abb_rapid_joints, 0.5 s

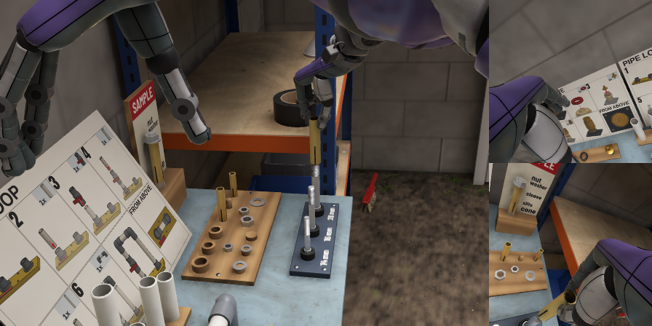R joints 100 108 -74 116 -119 75 -111, 356 -562 202, 0 0 -100, 56 -83 0, 7, tips 15 30 124, 16 59 125, 7 45 63, -10 43 56. L joints 141 11 -78 63 -104 94 -130, 603 4 448, 0 0 -100, -100 0 0, 96, tips 15 12 123, 21 -106 124, 4 -106 125, -13 -107 122. Torso joints 435. Base. Camera 527 356 597, -4 -89 -45, -99 8 -7
T_ROB_R: MoveAbsJ [100.4,108.4,-73.6,116.2,-119.1,74.8,-110.8], vmax, fine, tool0;
T_ROB_R: g_MoveTo 7.4;
T_ROB_R: Set_thumb [15.5,30.0,124.0];
T_ROB_R: Set_index [15.7,59.4,125.1];
T_ROB_R: Set_middle [6.6,45.4,62.7];
T_ROB_R: Set_ring [-10.0,43.4,55.5];
T_ROB_L: MoveAbsJ [141.2,10.6,-77.6,62.6,-104.5,94.0,-129.6], vmax, fine, tool0;
T_ROB_L: g_MoveTo 96.0;
T_ROB_L: Set_thumb [15.0,12.0,123.1];
T_ROB_L: Set_index [21.1,-105.6,124.2];
T_ROB_L: Set_middle [4.0,-106.2,125.3];
T_ROB_L: Set_ring [-12.6,-106.9,121.5];
Set_torso [435.1];
Set_base [0.0,0.0,0.0];

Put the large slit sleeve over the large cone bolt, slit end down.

T_ROB_R: MoveAbsJ [98.0,108.4,-77.5,116.5,-122.2,70.0,-107.2], vmax, fine, tool0;
T_ROB_R: g_MoveTo 0.0;
T_ROB_R: Set_thumb [16.9,40.9,121.1];
T_ROB_R: Set_index [17.3,49.2,121.8];
T_ROB_R: Set_middle [6.5,45.5,62.8];
T_ROB_R: Set_ring [-10.0,43.5,55.6];
